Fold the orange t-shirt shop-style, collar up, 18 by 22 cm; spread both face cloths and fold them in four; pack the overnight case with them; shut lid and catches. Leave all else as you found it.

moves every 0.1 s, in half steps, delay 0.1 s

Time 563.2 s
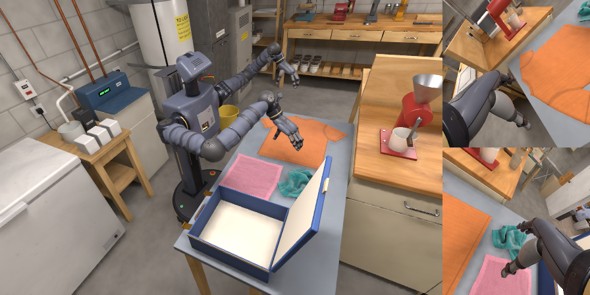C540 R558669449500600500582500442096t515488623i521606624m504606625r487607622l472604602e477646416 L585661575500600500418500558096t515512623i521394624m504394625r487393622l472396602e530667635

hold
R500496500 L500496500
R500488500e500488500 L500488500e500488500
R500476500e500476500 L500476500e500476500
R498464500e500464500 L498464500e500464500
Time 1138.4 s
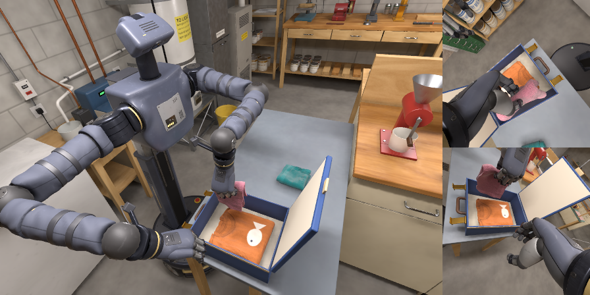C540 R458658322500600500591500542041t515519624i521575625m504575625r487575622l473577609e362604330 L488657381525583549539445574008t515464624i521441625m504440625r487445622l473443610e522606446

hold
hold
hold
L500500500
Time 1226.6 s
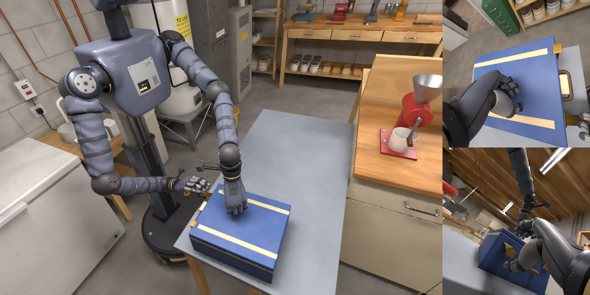C540 R464694405584534457530406485077t515501624i521593626m504593625r487594622l473592608e384646382 L490681377498595533492467594021t515471624i521436624m504435625r487435622l472433609e485609461

R524502485
R522502485 Li503472503
R515502488
hold
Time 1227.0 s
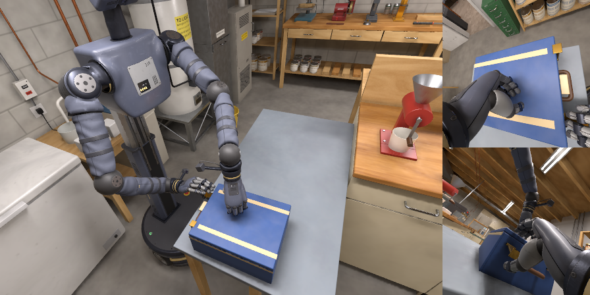C540 R469694403584534457530406485077t515501624i521593626m504593625r487594622l473592608e386646383 L490681377498595533492467594021t515471624i521436624m504435625r487435622l472433609e485609461

Li503472502
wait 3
Li503473503
R502502498
Lm499497502
hold
hold
R502496496e505496491
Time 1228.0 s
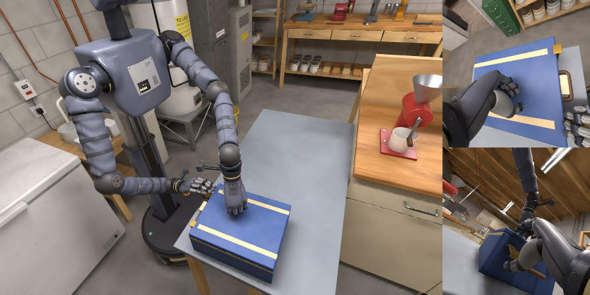C540 R469694403584534457530406485077t515501624i521593626m504593625r487594622l473592608e386646383 L490681377498595532492467594020t515471624i521437625m504436625r487435622l472433609e485609461

R502488498
R504482496
R502480496t500502500i500498500m500497500r500497500l499500500
R502480496t500507501m500498500r500494500l500497501 Li504472502m500496501
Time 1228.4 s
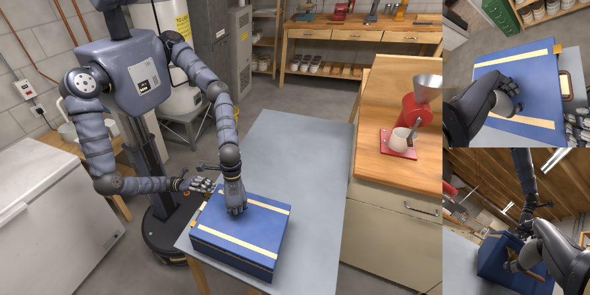C540 R469691403584534457530406485078t515500624i521593626m504593625r487594622l473592608e386645380 L490681377498595533492467594020t515471624i521437625m504436625r487435622l472433609e486609461

R502484496500500498500t501515501i500494501m500497500
R500488498t501527499i499488501m500494500
R496488498500500498500t502527497i499487500m500494500
R498488498500500496500t502529494i499485499m500492499
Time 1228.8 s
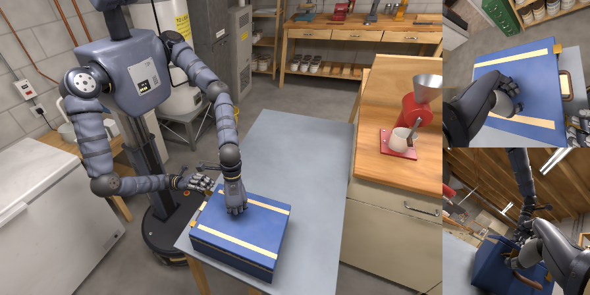C540 R469687404584533457529406485059t515514625i521586626m504590625r487588622l473588610e385643378 L490681377498595533492467594020t515471624i521436625m504435625r487435622l472433609e486609461

R500490498t499488500i501500499m500495500r500494500l499496500 Lm500496502
R504490496498500498500t498477502l499498500
R503492494498500498500t498479503i501504500m500496501r500492500l499495499
R505494493500500496500t500495500l499500499
